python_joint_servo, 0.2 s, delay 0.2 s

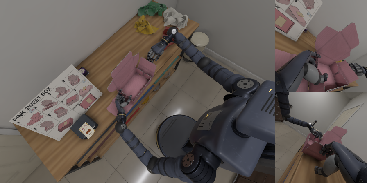R joints 51 29 -18 70 99 -91 -63, 597 -181 956, 4 47 -88, 8 88 47, 47, tips 15 16 124, 21 79 126, 4 79 126, -13 79 121, -27 82 110. L joints 16 23 -5 99 84 -49 36, 581 134 929, 7 -99 -11, -100 -8 6, 38, tips 18 -20 124, 20 -103 125, 6 -43 74, -10 -40 66, -21 -39 59. Torso joints 630. Base. Camera 310 287 1749, 26 -25 -93, -76 -65 -4
right.servo_j([0.895, 0.510, -0.316, 1.223, 1.724, -1.597, -1.096])
right.gripper.move(0.047)
right.move_thumb(0.015, 0.016, 0.124)
right.move_index(0.021, 0.079, 0.126)
right.move_middle(0.004, 0.079, 0.126)
right.move_ring(-0.013, 0.079, 0.121)
right.move_little(-0.027, 0.082, 0.110)
left.servo_j([0.271, 0.410, -0.082, 1.726, 1.473, -0.852, 0.624])
left.gripper.move(0.038)
left.move_thumb(0.018, -0.020, 0.124)
left.move_index(0.020, -0.103, 0.125)
left.move_middle(0.006, -0.043, 0.074)
left.move_ring(-0.010, -0.040, 0.066)
left.move_little(-0.021, -0.039, 0.059)
torso.move(0.630)
base.move(0.000, 0.000, 0.000)

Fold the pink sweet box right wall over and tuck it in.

right.servo_j([0.994, 0.444, -0.399, 1.178, 1.689, -1.668, -1.097])
right.gripper.move(0.000)
right.move_thumb(0.019, 0.058, 0.110)
right.move_index(0.021, 0.055, 0.120)
right.move_middle(0.004, 0.065, 0.122)
right.move_ring(-0.013, 0.075, 0.121)
right.move_little(-0.027, 0.077, 0.109)
left.servo_j([0.269, 0.408, -0.084, 1.718, 1.473, -0.854, 0.624])
left.gripper.move(0.039)
left.move_thumb(0.015, -0.020, 0.124)
left.move_index(0.019, -0.104, 0.125)
left.move_middle(0.005, -0.043, 0.075)
left.move_ring(-0.009, -0.040, 0.066)
